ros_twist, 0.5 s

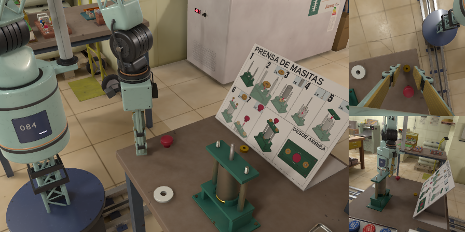R 534 278 43, 0 0 -100, -94 34 0, 49. Camera 1270 -22 703, -71 41 -58, 51 86 -1

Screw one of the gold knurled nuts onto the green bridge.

twist: {linear: {x: 0.000, y: 0.000, z: -0.022}, angular: {x: 0.00, y: 0.00, z: 0.00}}
gripper: {position: 0.019}
